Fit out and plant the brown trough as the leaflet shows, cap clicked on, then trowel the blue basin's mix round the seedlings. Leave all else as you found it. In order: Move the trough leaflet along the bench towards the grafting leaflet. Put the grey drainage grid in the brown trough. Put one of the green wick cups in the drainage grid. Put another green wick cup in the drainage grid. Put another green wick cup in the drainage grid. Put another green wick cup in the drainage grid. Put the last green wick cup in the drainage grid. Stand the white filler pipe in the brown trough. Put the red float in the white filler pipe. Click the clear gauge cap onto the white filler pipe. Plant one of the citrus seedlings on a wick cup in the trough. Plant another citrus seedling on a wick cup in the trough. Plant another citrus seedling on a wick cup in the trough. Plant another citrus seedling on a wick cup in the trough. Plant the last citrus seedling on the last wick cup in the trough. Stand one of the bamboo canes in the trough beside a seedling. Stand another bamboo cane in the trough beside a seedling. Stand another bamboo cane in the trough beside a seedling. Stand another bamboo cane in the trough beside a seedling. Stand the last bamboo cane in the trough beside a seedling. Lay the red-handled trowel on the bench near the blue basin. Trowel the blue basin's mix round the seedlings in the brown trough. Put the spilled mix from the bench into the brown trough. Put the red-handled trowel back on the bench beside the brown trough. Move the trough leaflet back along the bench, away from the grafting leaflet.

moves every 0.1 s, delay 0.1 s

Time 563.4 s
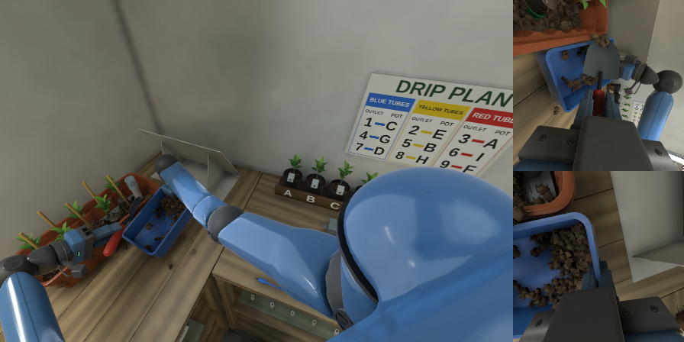C543 R421673403494596527547479586008e480614329 L389651349553542574543412520021e411637247

L503505489501511514500
L502505490501511514500
L502504490502511514500
L502505490502511514500
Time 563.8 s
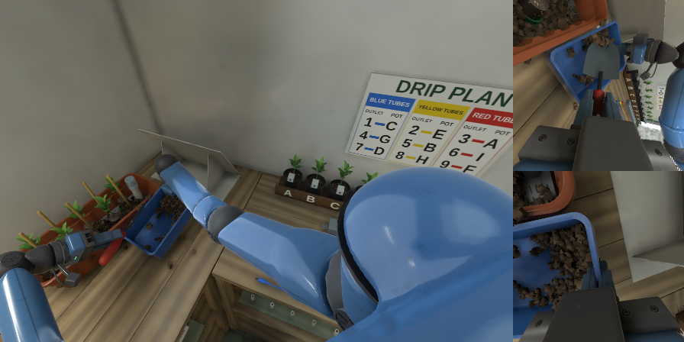C543 R421673403494596527547479586008e480614329 L390654345555553565564423508021e411636248

L502506490501511514500
L502506489501511514500
L502507489502511514500
L501507490502512514500
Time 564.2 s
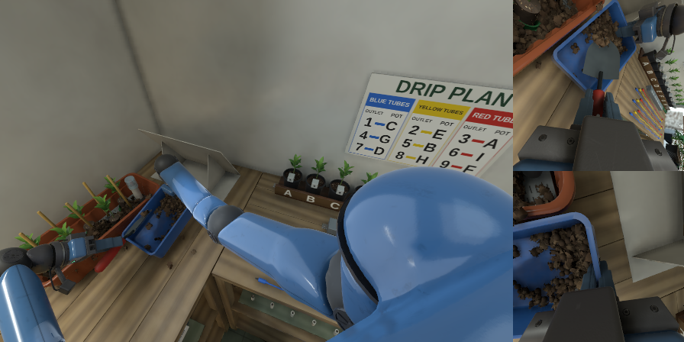C543 R421673403494596527547479586008e480614329 L390657341553563557579439494021e411636248

L501507490501512514500
L501507490502511514500
L502508490502511514500
L502507490501511514500
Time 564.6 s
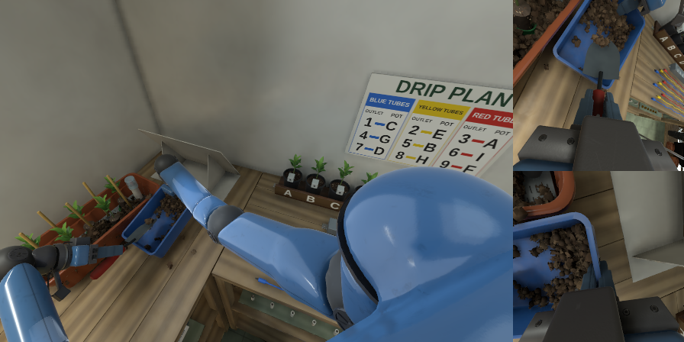C543 R421673403494596527547479586008e480614329 L391660336547573550588458477021e413637248

L501508490501511514500
L502509493502511514500
L507510504503509513500
L513511515504507512500
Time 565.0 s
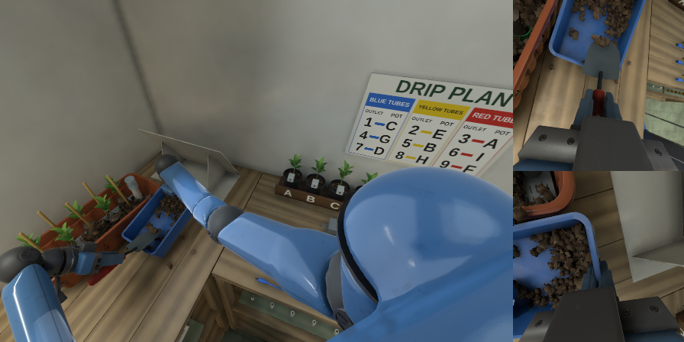C543 R421673403494596527547479586008e480614329 L391665333538581544590479461021e416640246

L516511522504505511500
L517510526505504509500
L517507529508502503500
L517505530510500498500
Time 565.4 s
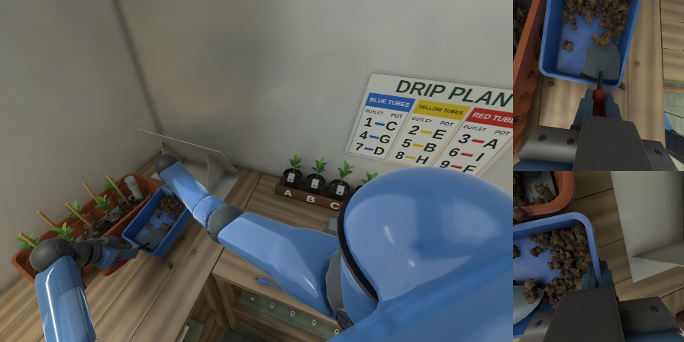C543 R421673403494596527547479586008e480614329 L398670342529584546588496452021e422640249

L517504531511500496500
L517504531510500495500
L518503531509500495500
L517501528508500496500
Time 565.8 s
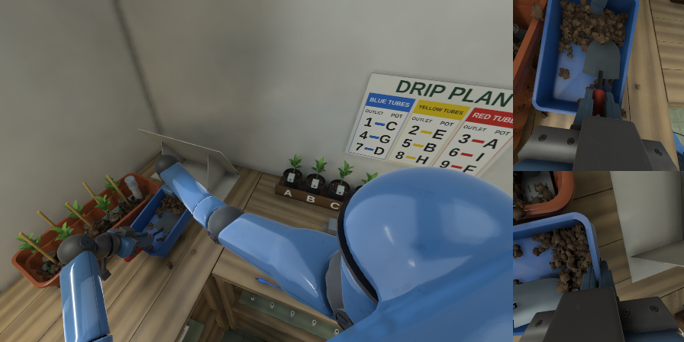C543 R422674403494596527547478586008e480615329 L405672356533574559587499452021e424639252

L507496515505500497500
L495492501503500498500
L485490494505500498500
L478490492506500497500
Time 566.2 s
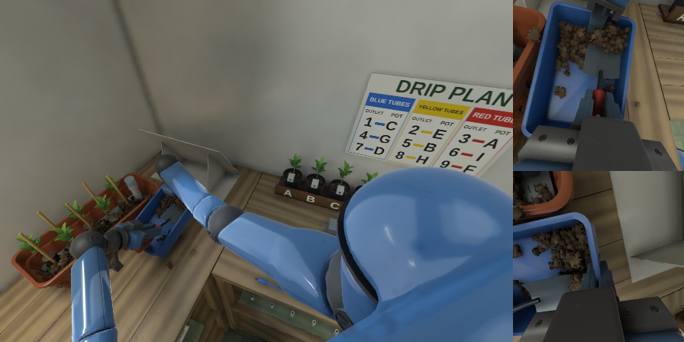C543 R421673403493596527547479586008e480614329 L408672363536567564588499452021e423638254

L477492488506500496500
L478494483505500497500
L480496478503500499500
L482496478
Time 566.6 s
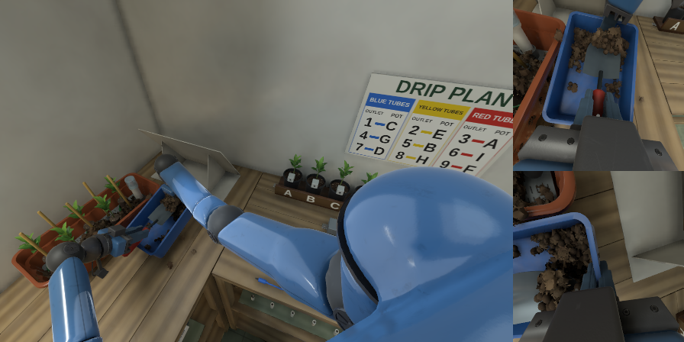C543 R421673403493596527547479586008e480614329 L398669358539560570587499452021e419639250

L489498486501500499500
L497499495
L501499499500500500500
L501499500
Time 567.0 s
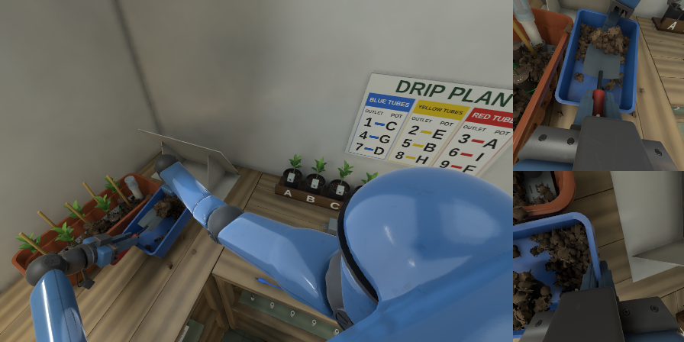C543 R421673403494596527547479586008e480614329 L393668352540559571587499452021e418640247

hold
hold
hold
hold
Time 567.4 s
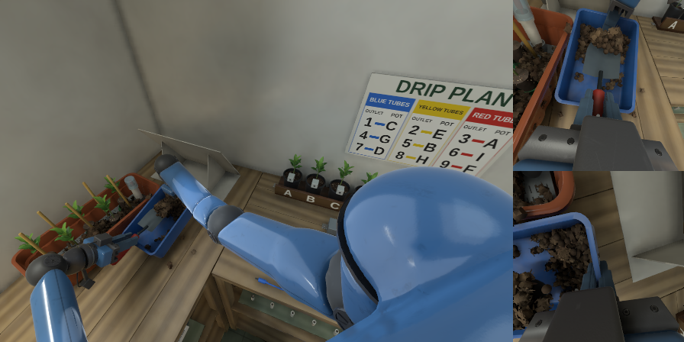C543 R421673403494596527547479586008e480614329 L393668352539559570587499452021e418640247

hold
hold
hold
hold
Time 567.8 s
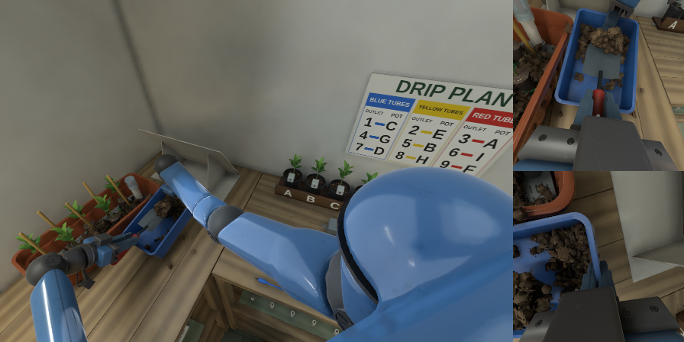C543 R421673403494596527547479586008e480614329 L393668352539559570587499452021e418640247

hold
hold
hold
L496487496496498503500
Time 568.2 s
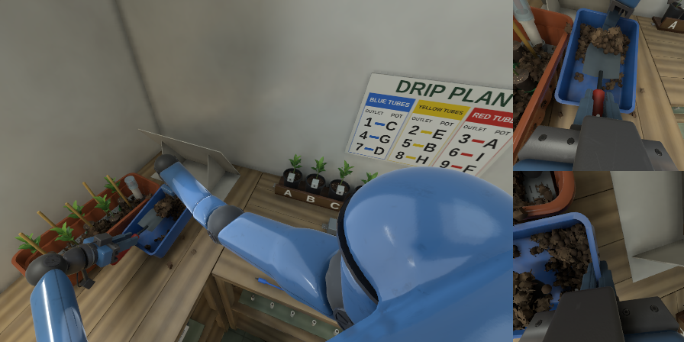C543 R421673403494596527547479586008e480614329 L393668352539559571587499452021e418640247

L491476494493496505500
L489477499495491505500
L488485505498485504500
L484491510498483501500
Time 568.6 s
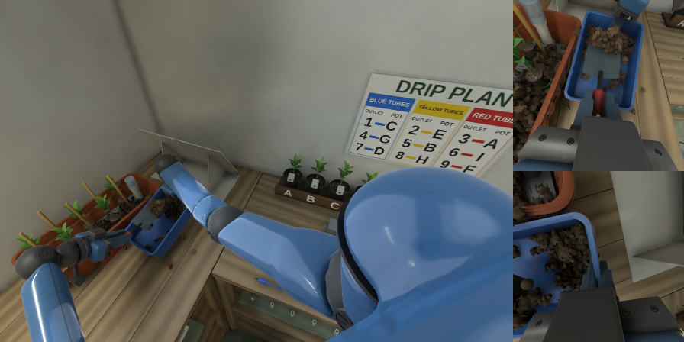C543 R421673403494596527547479586008e480614329 L390661351531566569591501458021e418640248

L480495513497484497500
L477500514496487491500
L477503513495491486500
L482502511494493484500
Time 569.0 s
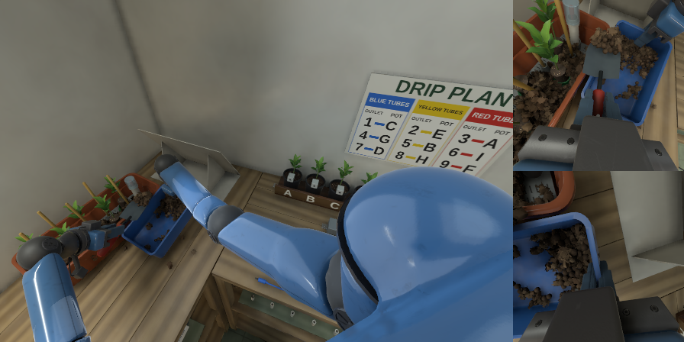C543 R421673403493596527547479586008e480614329 L381660357517569571598495481021e416637251

L488500508493493485500
L496497506493492485500
L502496505493492485500
L504494504493492486500
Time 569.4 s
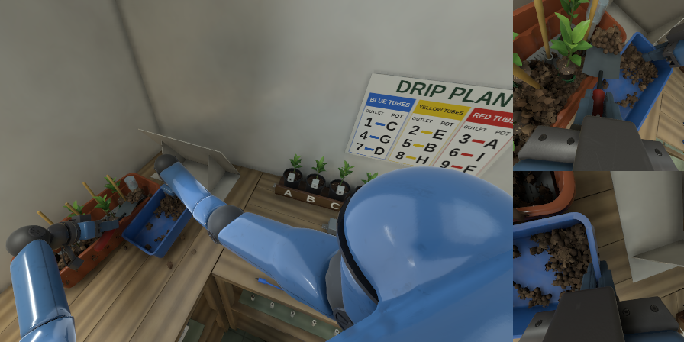C543 R421673403494596527547479586008e480614329 L376660361527570566595469494021e408627259

L504494504493492486500
L504494504493492485500
L504493504493492485500
L504493504494491485500
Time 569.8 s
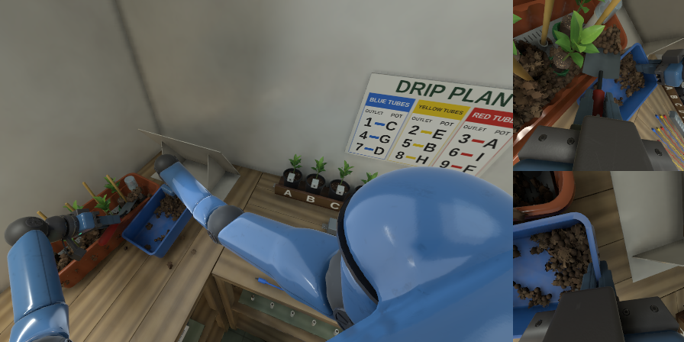C543 R421673403494596527547479586008e480614329 L377658363535571562585449510021e405621263

L505493503495491485500
L505492501497490485500
L505492500499489485500
L505492500500489485500
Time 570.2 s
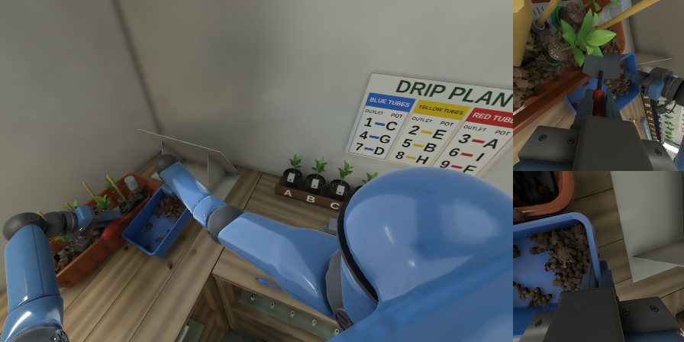C543 R421673403494596527547479586008e480614329 L379656365542567562568432527021e403618265

L504491499501489486500
L504490499502489486500
L504491499502489485500
L504492499502489485500
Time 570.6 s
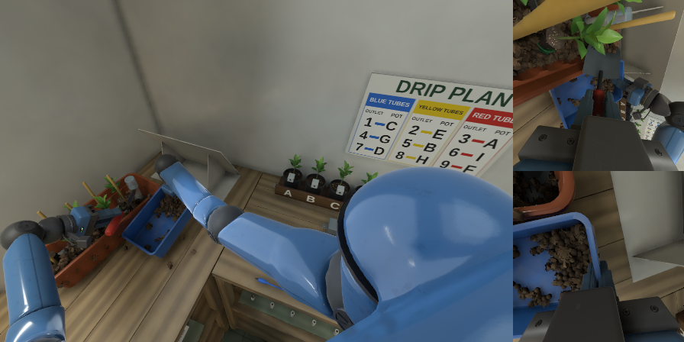C543 R421673403494596527547479586008e480614329 L381652365544557570546419536021e405623261

L504493499502489485500
L504494499502490485500
L504495499503490485500
L503496499503491484500
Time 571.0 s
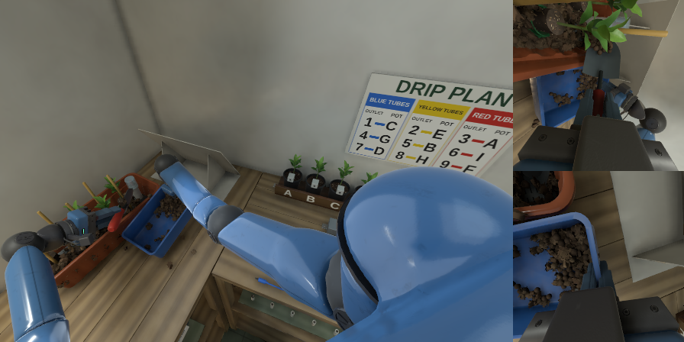C543 R421673403494596527547479586008e480614329 L382650365544544578519410540021e407628257

L503497498504491484500
L503497498504492484500
L503498498504492484500
L502498498505492484500
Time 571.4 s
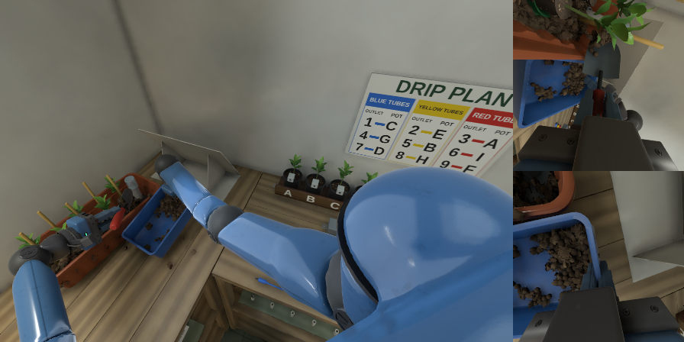C543 R421673403494596527547479586008e480614329 L383649365542530586491407536021e410633252

L502499498505492485500
L501499499503495491500
hold
hold
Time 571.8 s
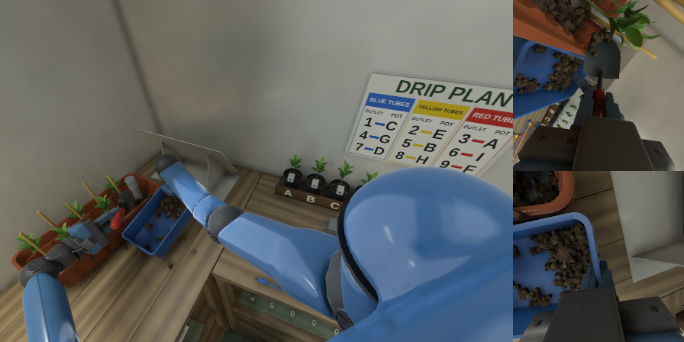C543 R421673403494596527547479586008e480614329 L384649364537517591468410529021e413637249

hold
hold
hold
hold
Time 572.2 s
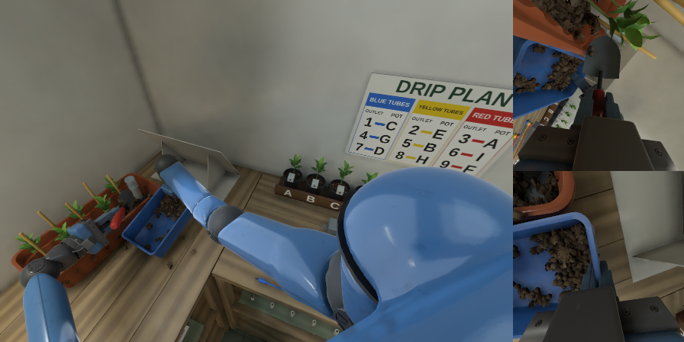C543 R421673403494596527547479586008e480614329 L384648364537516592468410529021e413637249

hold
hold
hold
hold
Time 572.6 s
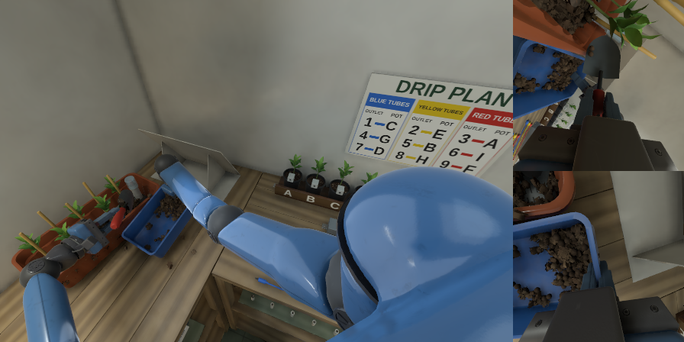C543 R421673403494596527547479586008e480614329 L384648364537516591469410529021e413637249

hold
hold
hold
hold
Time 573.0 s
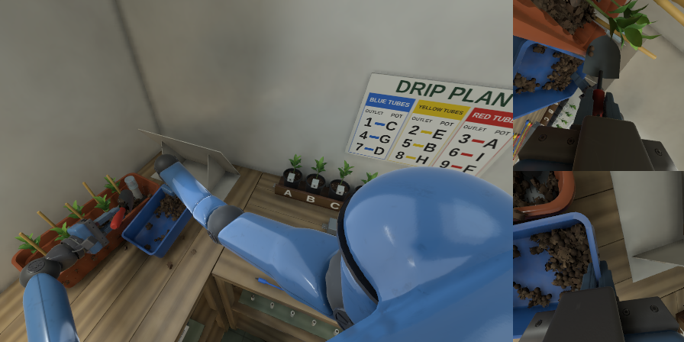C543 R421673403494596527547479586008e480614329 L384648364537516591469410529021e413637249

hold
hold
hold
hold
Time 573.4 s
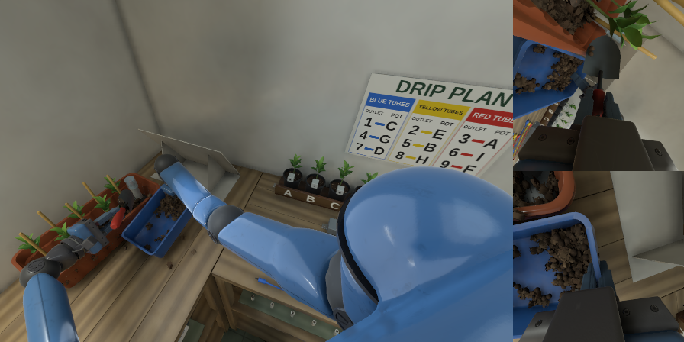C543 R421673403494596527547479586008e480614329 L384648364537516591469410529021e413637249

hold
L502496494500505506500
L503493488501510512500
L502494488502511514500
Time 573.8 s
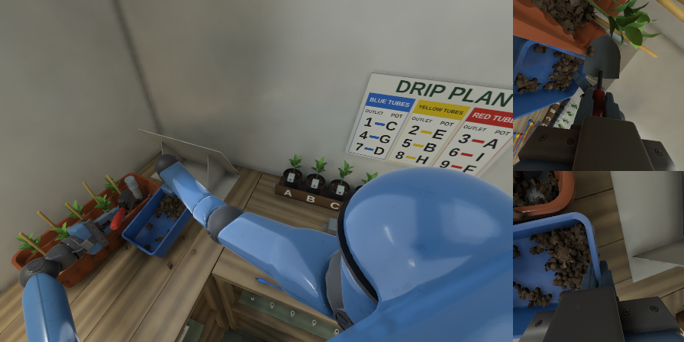C543 R421673403494596527547479586008e480614329 L384648363539518590473408530021e413637249

L501498491502511515500
L501498492501511515500
L500499492501511515500
L500500492502512514500
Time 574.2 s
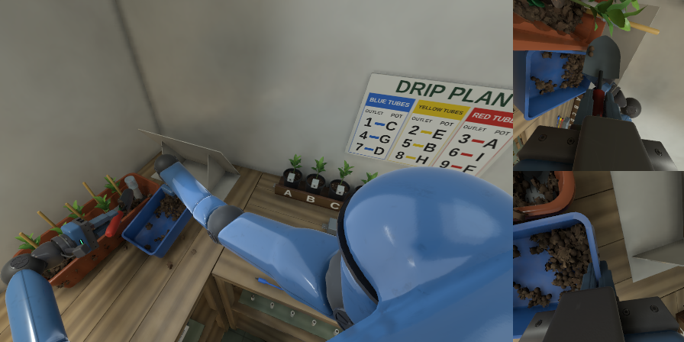C543 R421673403494596527547479586008e480614329 L385647359549526583500405530021e409634250

L500501492502512514500
L500502492501511515500
L500502492501511515500
L500502492501511514500
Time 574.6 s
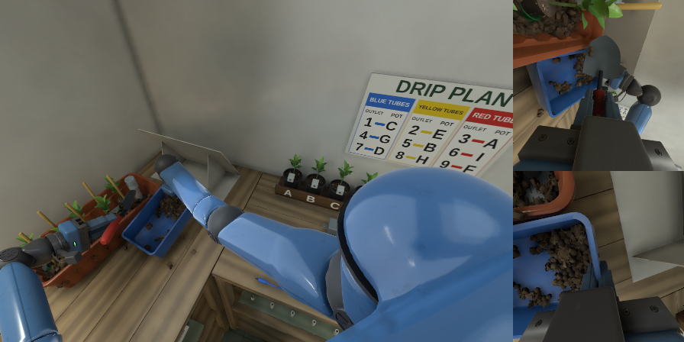C543 R421673403494596527547479586008e480614329 L384648356556536575526407525021e406630253

L500502492502511514500
L500503492502511515500
L499503492501511515500
L499503492501511515500
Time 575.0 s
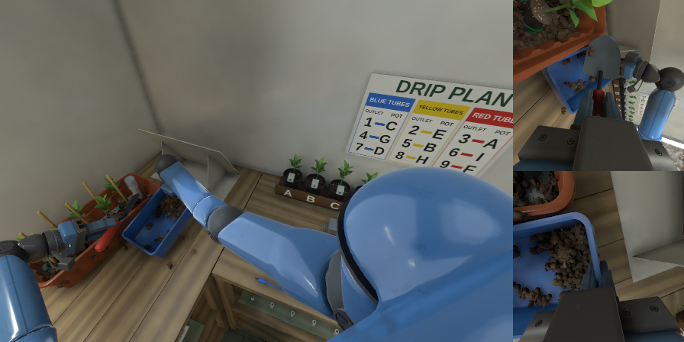C543 R421673403494596527547479586008e480614329 L384649352559547566550415516021e404628255

L500504492501511514500
L500504492502511514500
L499505491502511514500
L498506491501511515500
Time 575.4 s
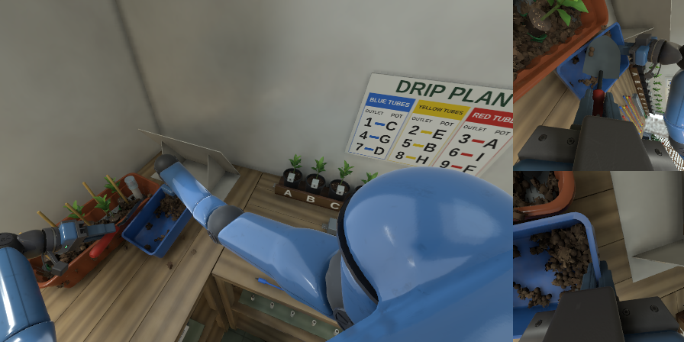C543 R421673403494596527547479586008e480614329 L384652349557559557570429504021e403626256

L498506492501511515500
L498507492502511514500
L497509492502511514500
L496511492501511515500
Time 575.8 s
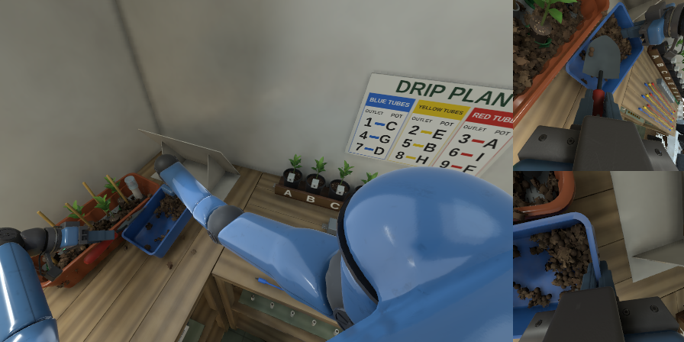C543 R421673403494596527547479586008e480614329 L382655345551570549584446489021e404626257

L496513492501511515500
L496514493502511514500
L496515495502510514500
L498517501502510515500
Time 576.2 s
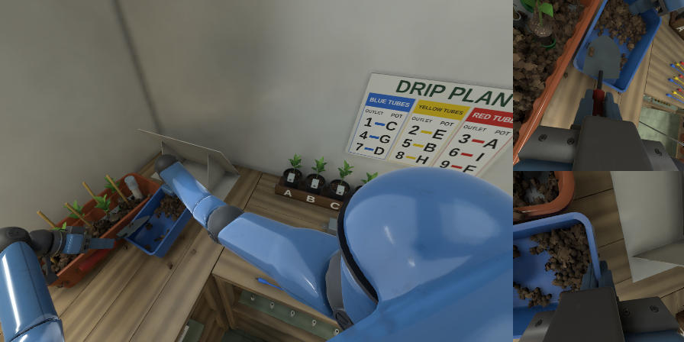C543 R421673403494596527547479586008e480614329 L380661342542580543590467473021e406628257

L501517508502510515500
L507514518504509513500
L511510527505508511500
L513507531506506508500
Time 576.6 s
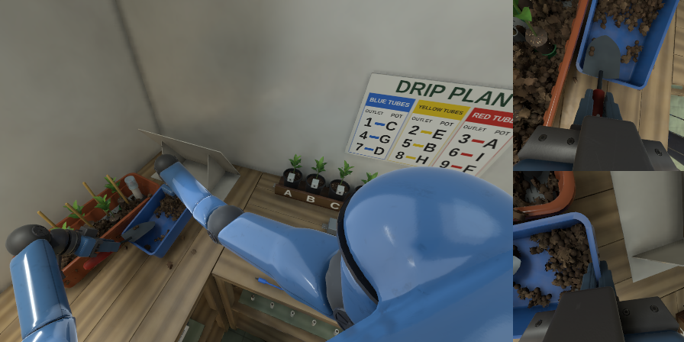C543 R421673403494596527547479586008e480614329 L381669346531586541590488458021e410629258

L515505532508504504500
L517504531510502499500
L518504531510501496500
L517501532509500496500
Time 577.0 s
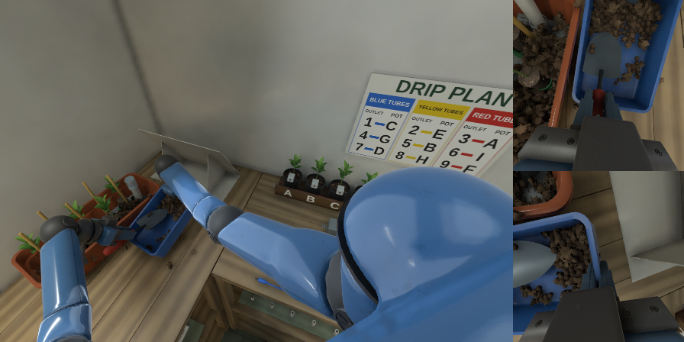C543 R421673403494596527547479585008e480614329 L387672360529583548587499451021e413626264

L517499528507499496500
L511495513505499497500
L505493495503499499500
L505491483505500498500
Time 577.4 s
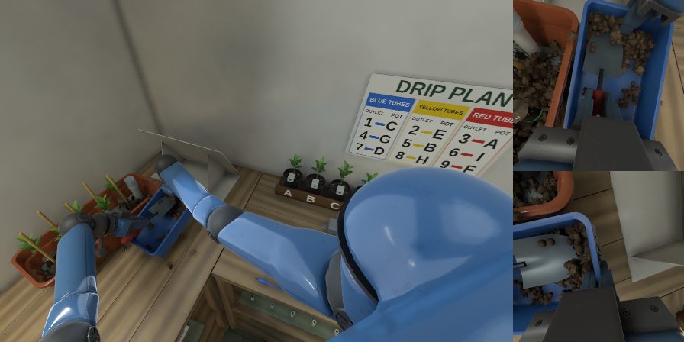C543 R421673403494596527548479585008e480614329 L394672371533575557587499451021e414622268

L506492477506500496500
L503493474505500497500
L498494472505501498500
L494496471503501498500
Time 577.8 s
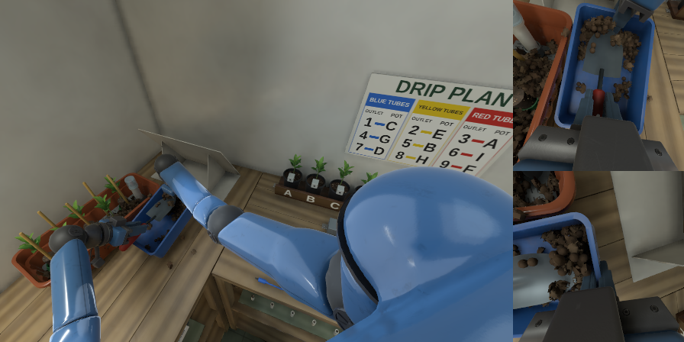C543 R421673403493596527547479586008e480614329 L396669362535570562587500451021e417633258

L492497473501500498500
L495498483501500499500
hold
hold
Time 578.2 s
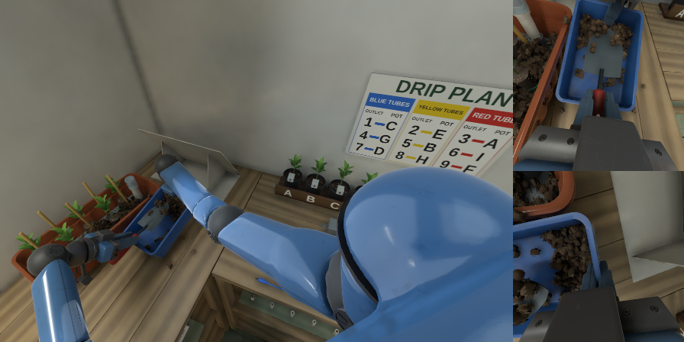C543 R421673403493596527547479586008e480614329 L393668352537567565587499451021e418639249

hold
hold
hold
hold
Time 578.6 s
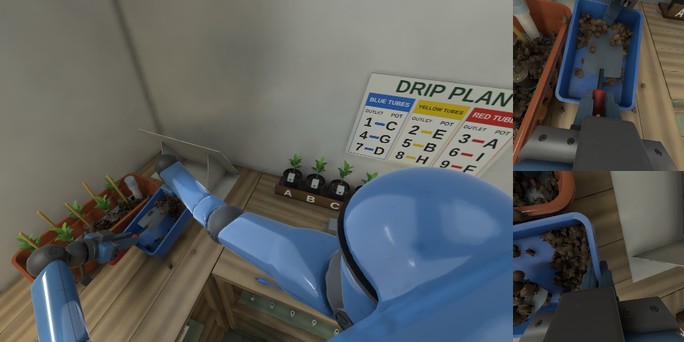C543 R421673403493596527547479586008e480614329 L393668352537567564587499451021e417638249

hold
hold
hold
hold
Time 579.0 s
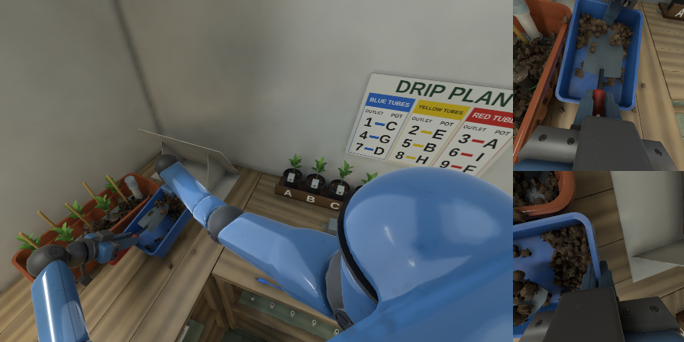C543 R421673403494596527547479586008e480614329 L393668352537567564587499451021e417638249

hold
hold
hold
hold
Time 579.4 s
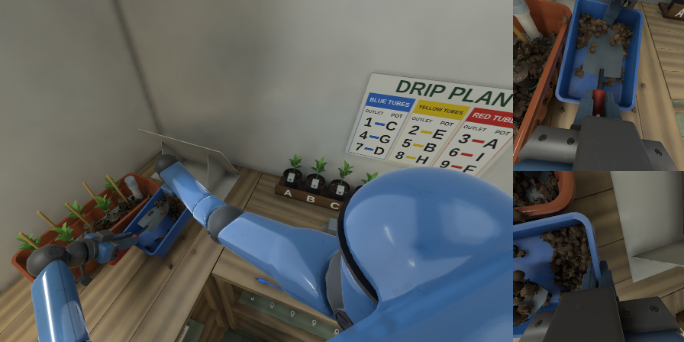C543 R421673403494596527547479586008e480614329 L393668352537567564587499451021e417638249

hold
L496487497496497503500
L492476495493494505500
L490477500496489505500
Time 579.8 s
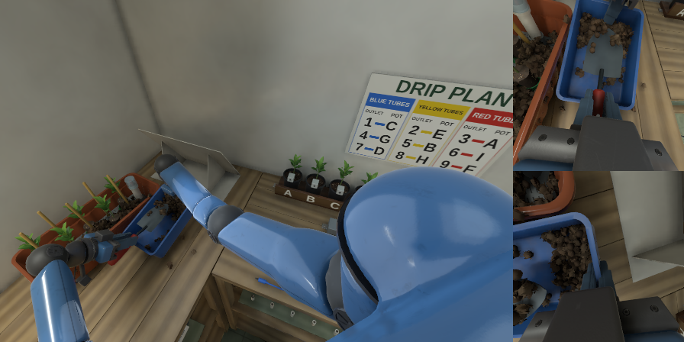C543 R421673403494596527547479586008e480614329 L392666351535569563588499452021e418638249

L488486506499484504500
L484492510498483501500
L480495512497484496500
L477500513496488491500
